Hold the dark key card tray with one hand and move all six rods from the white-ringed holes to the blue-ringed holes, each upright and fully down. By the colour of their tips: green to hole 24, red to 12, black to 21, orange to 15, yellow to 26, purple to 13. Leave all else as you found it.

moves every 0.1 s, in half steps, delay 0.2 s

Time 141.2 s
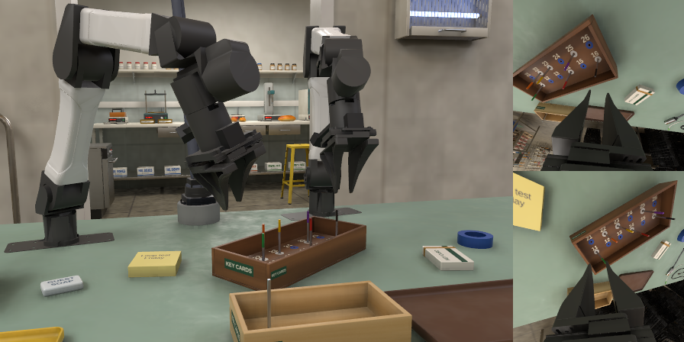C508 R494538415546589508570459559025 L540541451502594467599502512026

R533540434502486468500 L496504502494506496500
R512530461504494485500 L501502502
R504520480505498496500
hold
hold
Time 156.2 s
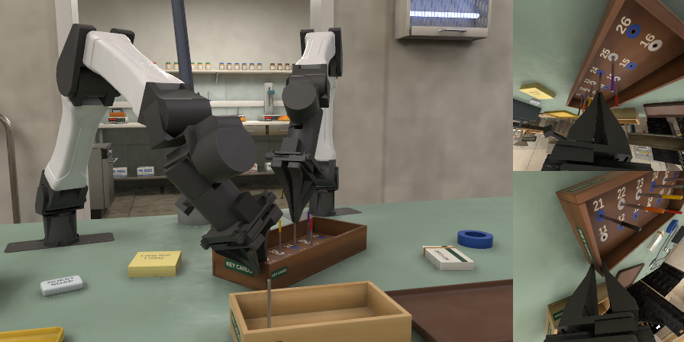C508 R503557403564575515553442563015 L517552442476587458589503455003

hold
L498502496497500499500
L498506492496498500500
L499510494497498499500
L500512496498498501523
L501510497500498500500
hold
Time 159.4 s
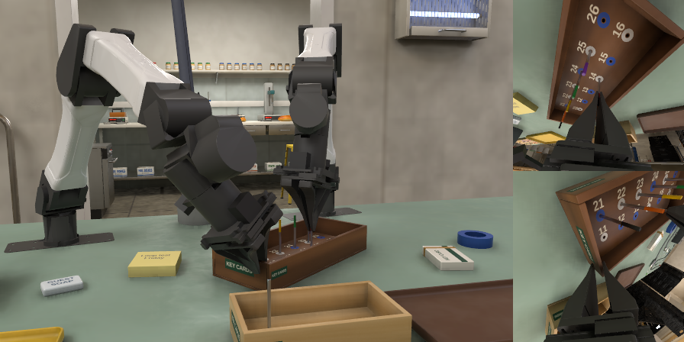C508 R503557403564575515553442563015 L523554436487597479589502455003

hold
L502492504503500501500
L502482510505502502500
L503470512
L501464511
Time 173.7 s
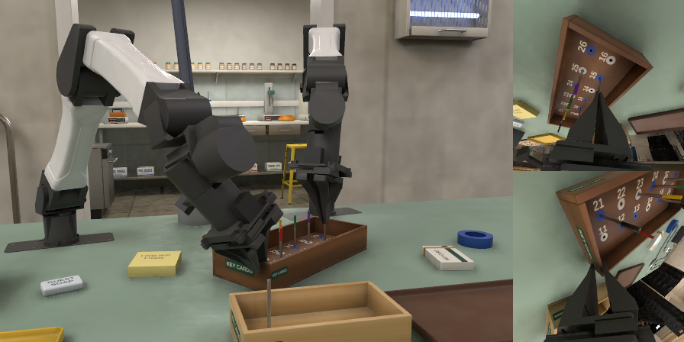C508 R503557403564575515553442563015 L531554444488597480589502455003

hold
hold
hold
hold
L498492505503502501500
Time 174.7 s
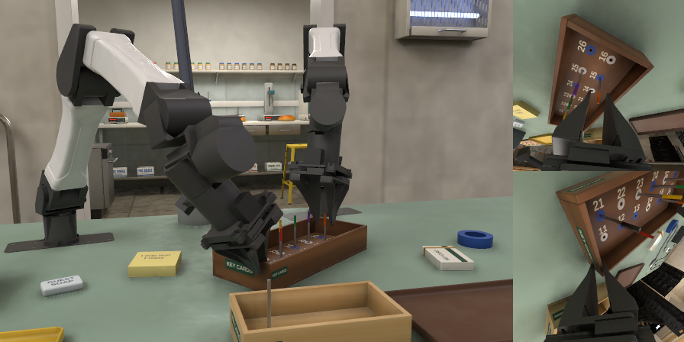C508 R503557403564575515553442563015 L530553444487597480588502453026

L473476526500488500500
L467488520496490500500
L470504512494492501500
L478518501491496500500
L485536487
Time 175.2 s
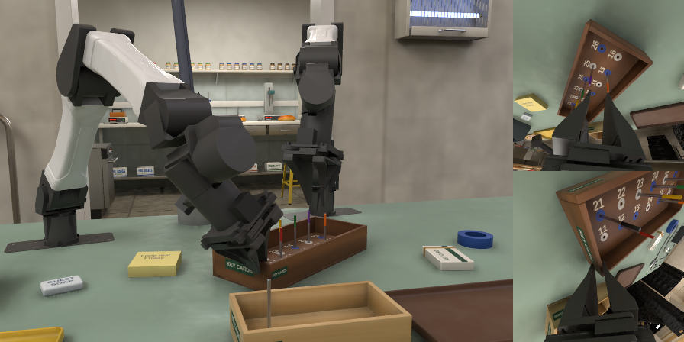C508 R503557403564575515552442563015 L527545448487597479589503455026

L491546482491498500500
L498546487496498500500
L502540499499498498500
L503526501502498499500
hold
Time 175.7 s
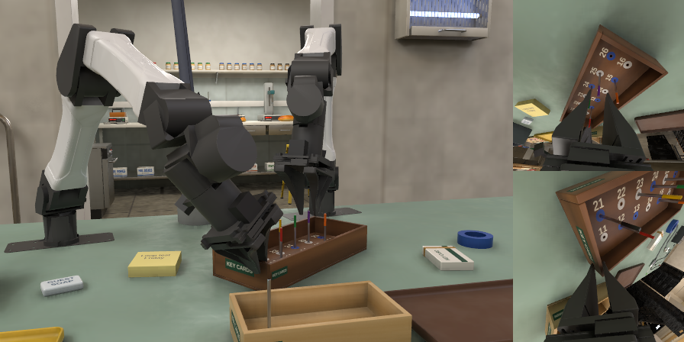C508 R503557403564575515553442563015 L524552449487597479590502456026

L501506497
L500502496497500499474
hold
hold
hold
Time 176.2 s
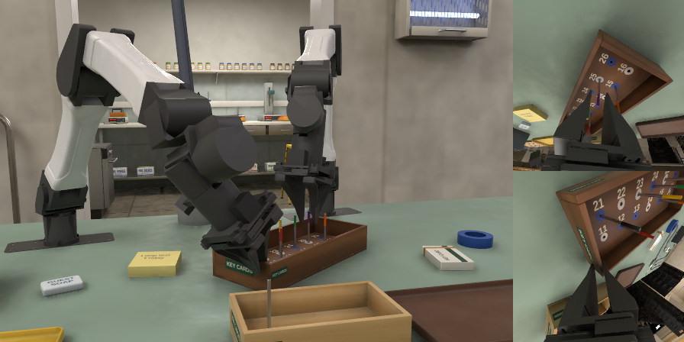C508 R503557403564575515552442563015 L524555450487597480590502456012

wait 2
L503492505502498499500
L504482514505498497500
L505468515
L505456515
L498462501
L490472478504498498500
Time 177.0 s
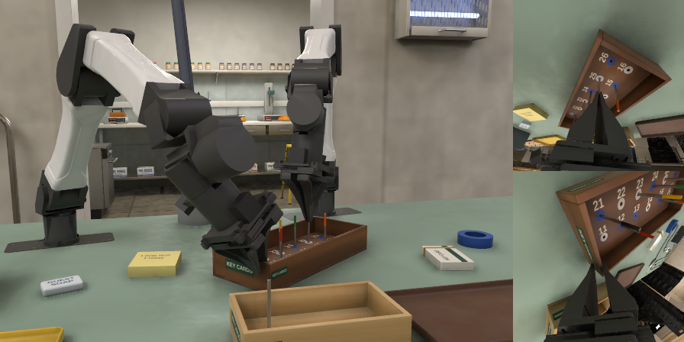C508 R503557403564575515552442563015 L524553450488597480590502456003

L481488449
L473498424
L469502406
L470506404
L475508419
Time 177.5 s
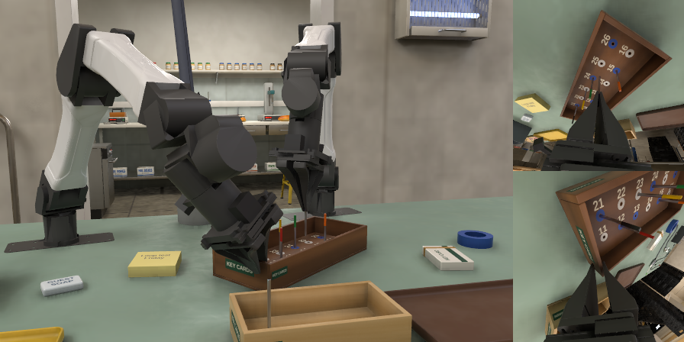C508 R503557403564575515552442563015 L521548444488597480589502455003

L483510441502498499500
L491510467500498500500
L496510482496498500500
L499508494497500499500
L499508498498502501500
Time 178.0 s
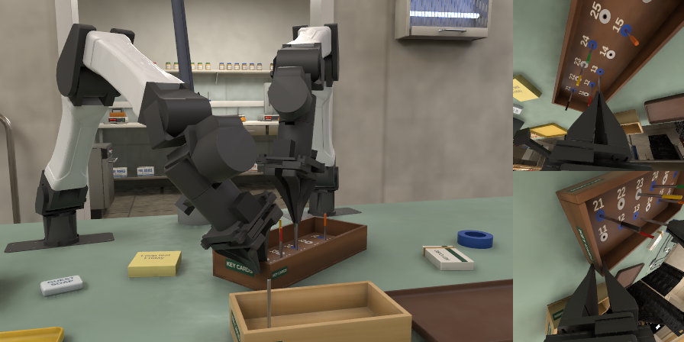C508 R503557403564575515552442563015 L516549427487597479590502456003

hold
hold
hold
hold
L500504496
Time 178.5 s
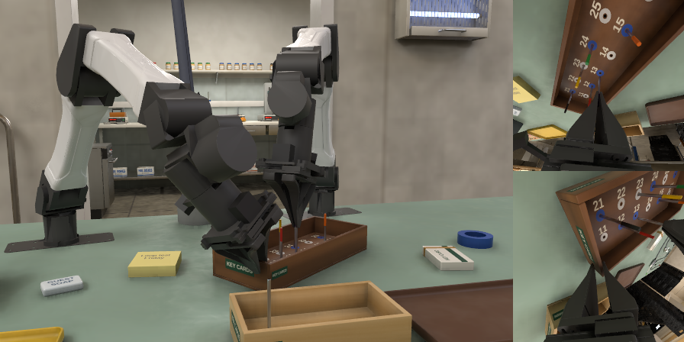C508 R503557403564575515552442563015 L516550428487597479589502455003

L501508497498500501500
L503510496500500500500
L503508496
L500508496
L501510497
L500512500
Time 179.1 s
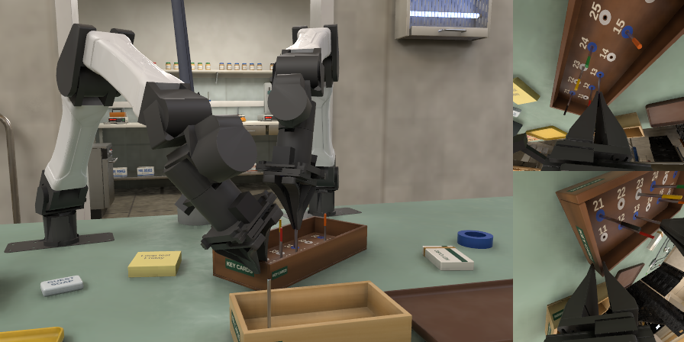C508 R503557403564575515552442563015 L517551428487597480590502456003

L500512500500500500500
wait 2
L500500500
L501492502502500499500
L501490502
L502490499500500500500
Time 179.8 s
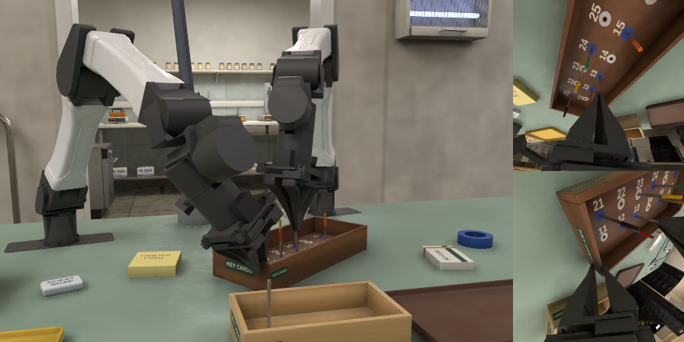C508 R503557403564575515552442563015 L517552428487597480590502456003

L502498499
L502504499500500500500
L502508499
L502510499
L501512502
L500512500500500500500
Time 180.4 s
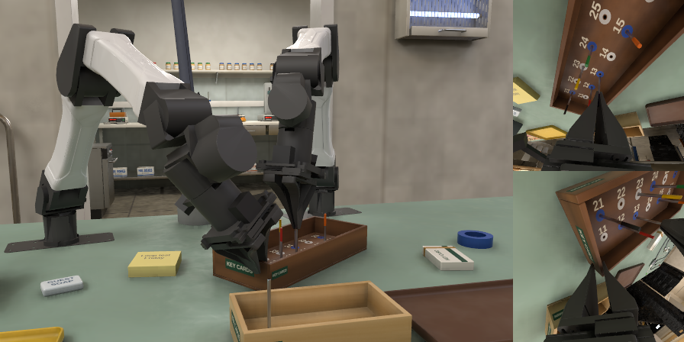C508 R503557403564575515552442563015 L517551428487597480590502456003

hold
hold
hold
L498506492496500500500
L497508488492500502500
L497512493494500501500
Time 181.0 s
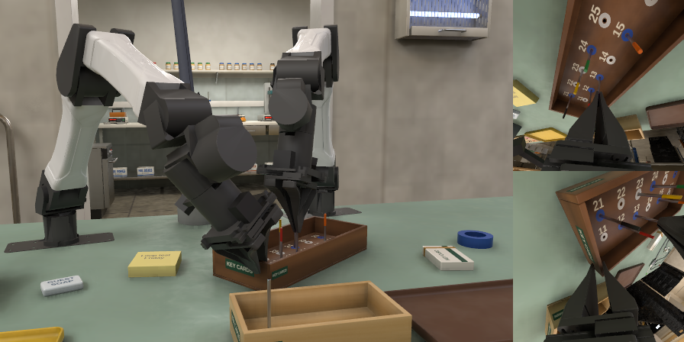C508 R503557403564575515552442563015 L517553428488597480590503456003

L498514496497500499523
L498510496
hold
hold
hold
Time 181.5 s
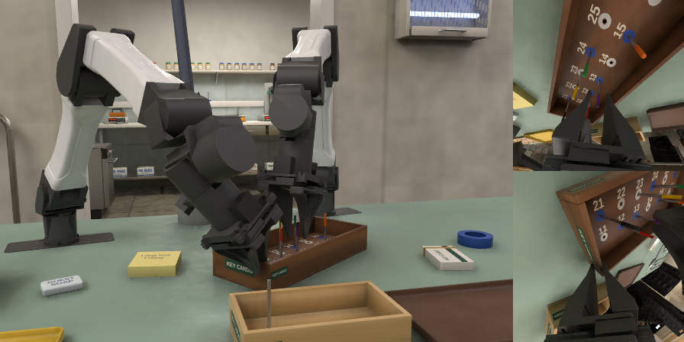C508 R503557403564575515552442563015 L517555428487597479590502456026

L501502497
hold
hold
L502490504502498499500
L505478511505498497500
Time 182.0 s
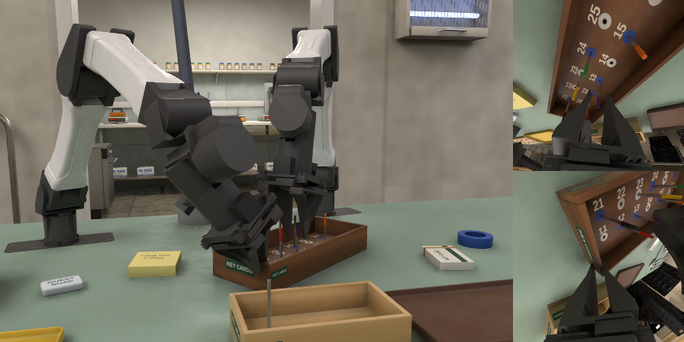C508 R503557403564575515552442563015 L517555428487597479590502456026

L506458517508498498500
L503444525
L496444524505496497500
L486452522502494499500
L476470520497494499500
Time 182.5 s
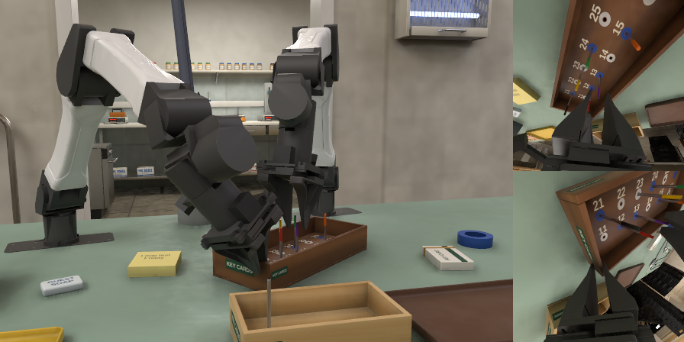C508 R503557403564575515552442563015 L517550429487597480590502456026

L468486517496494500500
L467502514494496501500
L470518507492496502500
L478536495490498502500
L484546485
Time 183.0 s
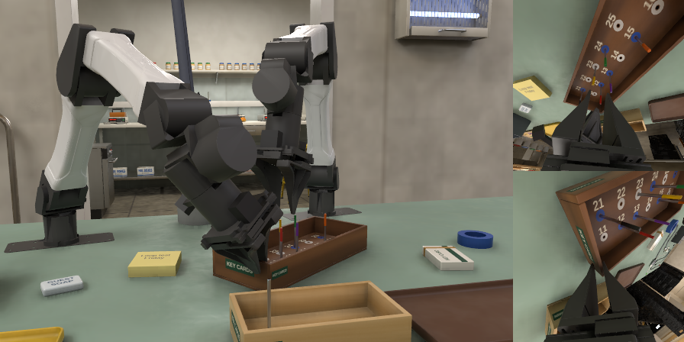C508 R503557403564575515552442563015 L512546433487597479590502456026

L492544488494498501500
L498534496499498498500
L500524500
hold
hold
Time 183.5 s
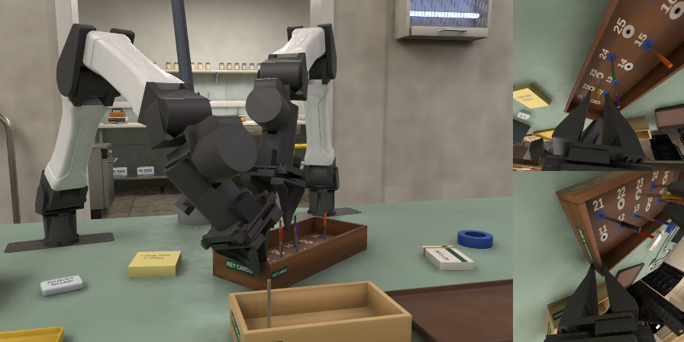C508 R503557403564575515552442563015 L510553434487597479590502456026

L501504497500498500474
hold
hold
hold
hold
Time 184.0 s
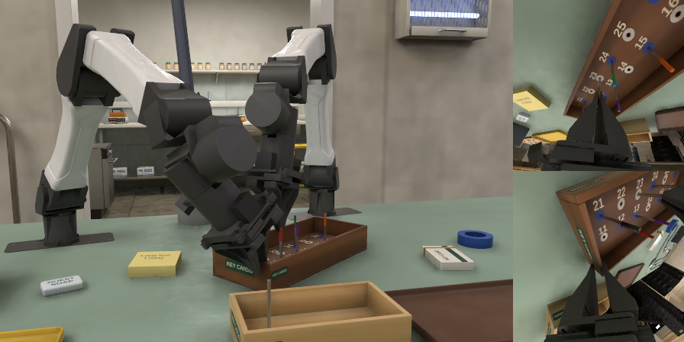C508 R503557403564575515552442563015 L510554434488597479590502456003

hold
L501488506503500501500
L505472515506502499500
L508446527511502499500
L513424536514502498500
L521408543514496496500
L529404548511490495500
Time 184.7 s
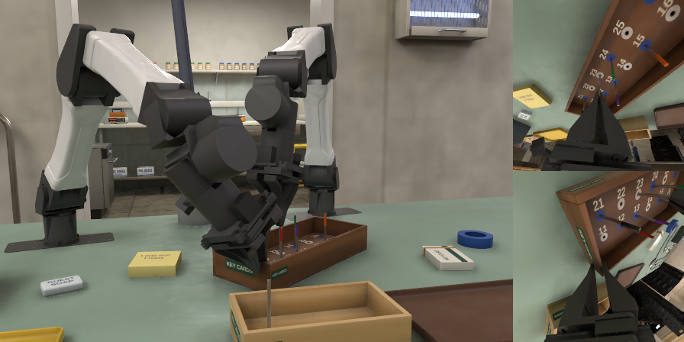C508 R503557403564575515552442563015 L510550434487597480590502456003

L540418552505484497500
L546442551501478497500
L550474545496476500500
L553502537489474501500
L554530534487474502500
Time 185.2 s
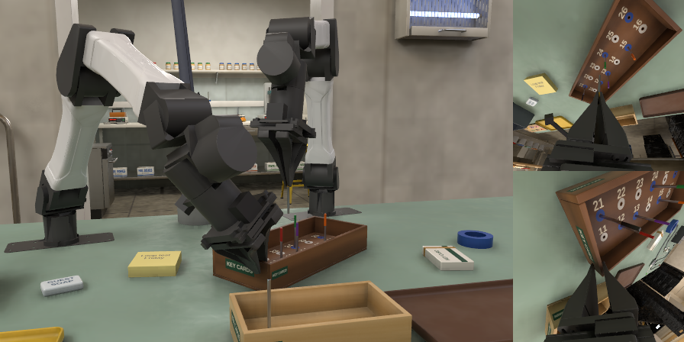C508 R503557403564575515552442563015 L516534440489597479592502461003

L554548530483474501500
L552562531487476502500
L548566532489480501500
L539556526494484501500
L528542522496490500500
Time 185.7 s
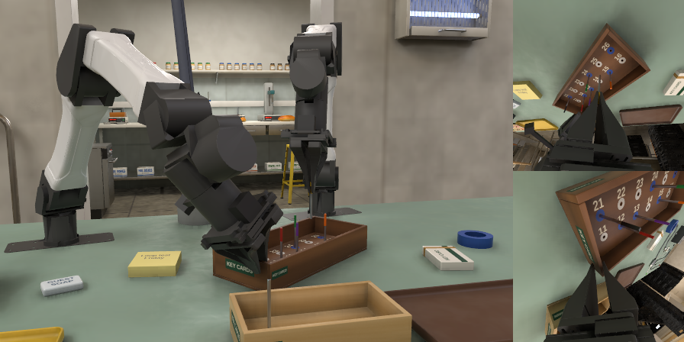C508 R503557403564575515552442563015 L527542451492597476597502475003

L516526510496494500500
L506518504
L500510500498500501500
L500508500
L499504498
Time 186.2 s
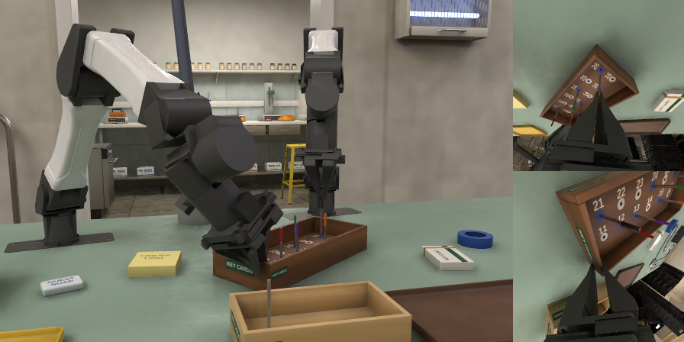C508 R503557403564575515552442563015 L531549456494597476598502481003

L499502498500502500500
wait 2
L499502498
L500506500
L500508500
L500510500
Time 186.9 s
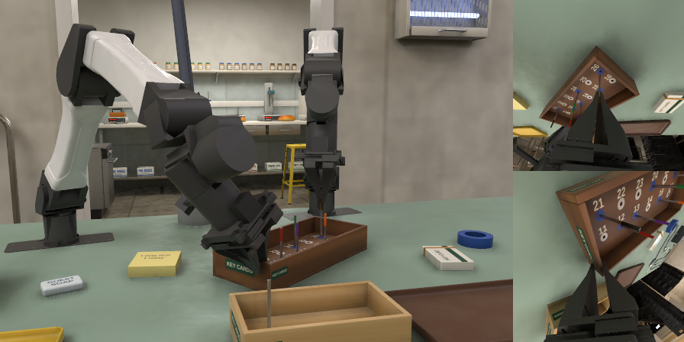C508 R503557403564575515552442563015 L531550457494597476598502480003

L499510498
L499510498
L499510498
L500508500498502501500
hold
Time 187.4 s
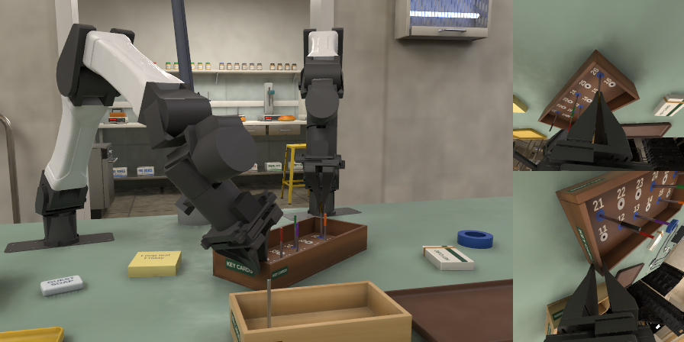C508 R503557403564575515552442563015 L531552458494597477598502480003

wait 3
L497504495498502501500
L498508492
L497512495
L498514496498502501523
hold
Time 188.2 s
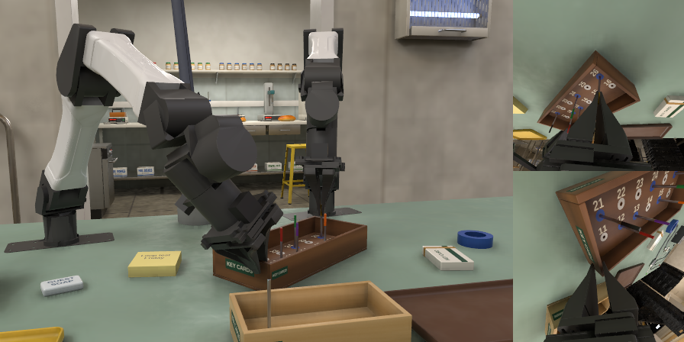C508 R503557403564575515552442563015 L531553458494597477598502480003

hold
hold
hold
hold
R502502499500500500518 L499490507503502501500
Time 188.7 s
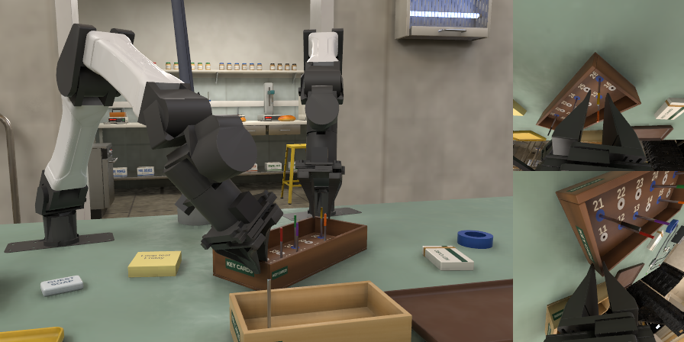C508 R503557403564575515552442563015 L531554458494597477598502480026

L500474520509502500534
L503448539513502498500
R499500498 L506424564517502499500
R489490501503498501500 L509406593519502498500
R478478500504496503500 L511402612
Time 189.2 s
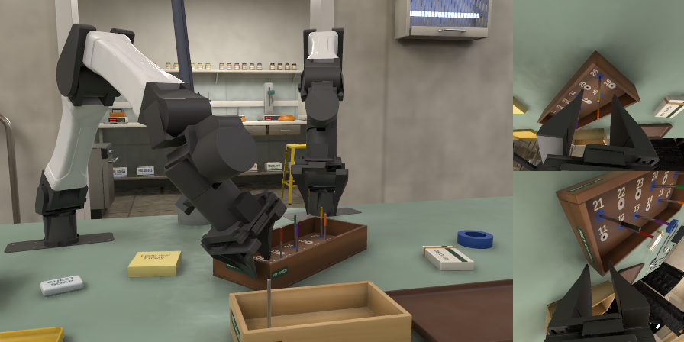C508 R503557403564575515552442563033 L531551458494597477598502480059

R465456497506494504500 L510416591509502500500
R455440495507494506500 L508438558501500502500
R449428495511494508500 L505466529498500501500
R448426498513494509500 L501484511
R461432488507496506500 L498494505498500501500
